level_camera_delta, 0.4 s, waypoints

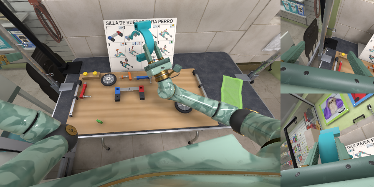R 42 308 437, -39 -58 72, 82 13 55, 40. L -455 247 288, -25 50 83, 97 5 25, 110. Base. Head -13 57. Camera 590, 0 84 54, 100 0 0

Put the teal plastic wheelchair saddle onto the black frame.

R446521455501461466490 L500500500
